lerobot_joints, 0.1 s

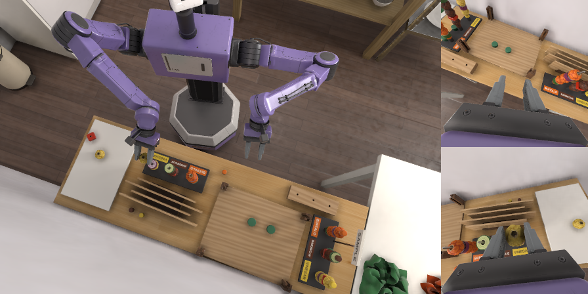R joints 156 20 42 117 -68 -63 -68, 532 -116 225, 66 -14 -74, -21 -98 0, 40. L joints 152 85 53 135 52 92 23, 473 301 249, 67 0 -74, 0 -100 0, 39. Torso joints 700. Base. Camera 701 207 1303, -23 -3 -97, -12 99 0
{"right_j1.pos": 155.6, "right_j2.pos": 19.7, "right_j3.pos": 41.8, "right_j4.pos": 117.5, "right_j5.pos": -68.3, "right_j6.pos": -62.8, "right_j7.pos": -67.8, "right_grip.pos": 42, "left_j1.pos": 152.1, "left_j2.pos": 85.1, "left_j3.pos": 53.2, "left_j4.pos": 134.8, "left_j5.pos": 51.8, "left_j6.pos": 91.7, "left_j7.pos": 23.3, "left_grip.pos": 41, "t1.pos": 700.4, "forward.pos": 0.0, "left.pos": 0.0, "turn_left.pos": 0.0}

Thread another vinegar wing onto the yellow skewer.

{"right_j1.pos": 155.3, "right_j2.pos": 19.4, "right_j3.pos": 41.5, "right_j4.pos": 117.8, "right_j5.pos": -69.2, "right_j6.pos": -62.3, "right_j7.pos": -67.1, "right_grip.pos": 38, "left_j1.pos": 152.1, "left_j2.pos": 85.0, "left_j3.pos": 53.2, "left_j4.pos": 134.8, "left_j5.pos": 51.8, "left_j6.pos": 91.7, "left_j7.pos": 23.3, "left_grip.pos": 41, "t1.pos": 700.4, "forward.pos": 0.0, "left.pos": 0.0, "turn_left.pos": 0.0}
